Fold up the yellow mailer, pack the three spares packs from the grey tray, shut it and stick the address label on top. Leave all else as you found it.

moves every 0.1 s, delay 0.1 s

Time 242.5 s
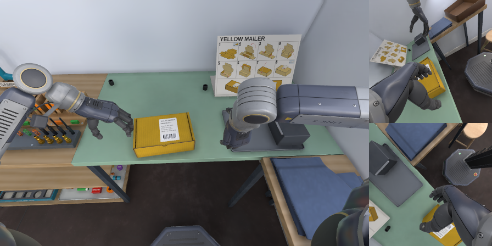C552 R541609331491557582522581446076t515501624i521592626m504592625r488593622l472594608e610549292 L444613325503600494401502486076t515499624i522408626m504408625r487407621l473408608e384592265

hold
hold
hold
hold
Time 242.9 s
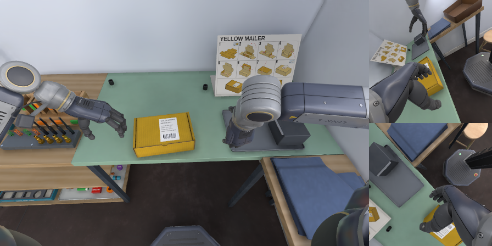C552 R542609332491557582522581446076t515501624i521592626m504592625r488593622l472594608e610549291 L442612324503600493401502486076t515499624i522408626m504408625r487407621l473408608e384592263

hold
hold
hold
hold
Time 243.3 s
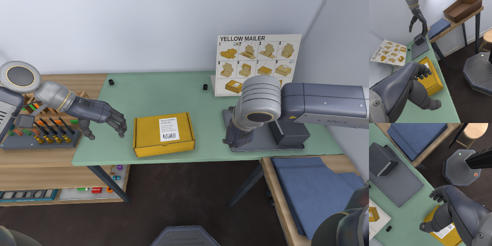C552 R542609331492556582522581446076t515501624i521592626m504592625r488593622l472594608e610549291 L442612324503600493401502486076t515499624i522408626m504408625r487407621l473408608e384592264

hold
hold
hold
hold
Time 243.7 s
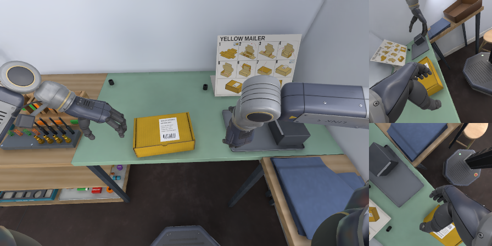C552 R542609331492556582522581446076t515501624i521592626m504592625r488593622l472594608e610549291 L442612324503600493401502486076t515499624i522408626m504408625r487407621l473408608e384592263

hold
hold
hold
hold
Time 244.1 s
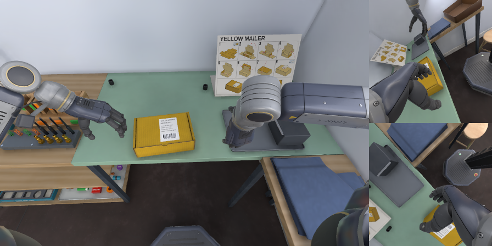C552 R542609331492556582522581446076t515501624i521592626m504592625r488593622l472594608e610549291 L442612324503600493401502486076t515499624i522408626m504408625r487407621l473408608e384592264

done
